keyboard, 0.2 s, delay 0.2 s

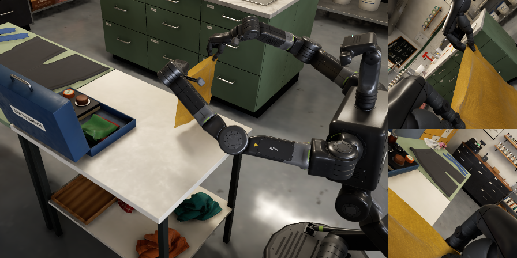R 104 775 1507, -21 97 15, -87 -25 41, 0, tips 15 40 125, 23 49 125, 7 49 126, -10 43 56, -22 42 51. L -24 781 1311, -4 89 46, -25 43 -87, 0, tips 10 -55 119, 22 -43 123, 4 -68 126, -10 -43 56, -22 -42 51. Base. Camera 1044, 2 61 79, 100 -3 0

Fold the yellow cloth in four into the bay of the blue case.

-
